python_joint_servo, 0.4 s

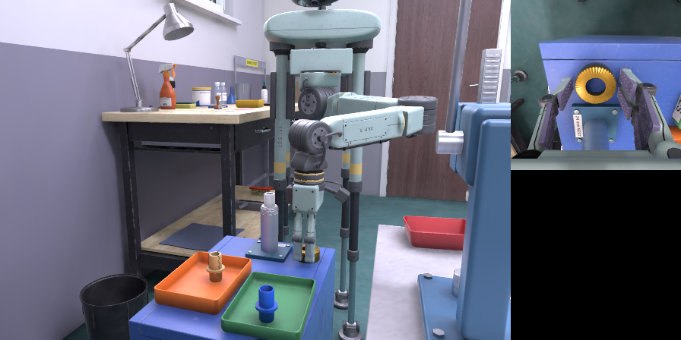R joints -46 87 95 100 94 86 -133, 736 -36 27, 0 0 -100, 98 -20 0, 64. Torso joints 525. Camera 1540 -42 363, -97 -13 -20, -13 99 -1
arm.servo_j([-0.808, 1.520, 1.658, 1.753, 1.633, 1.494, -2.316])
arm.gripper.move(0.064)
torso.move(0.525)

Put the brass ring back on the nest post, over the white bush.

arm.servo_j([-0.809, 1.500, 1.661, 1.751, 1.654, 1.495, -2.315])
torso.move(0.526)
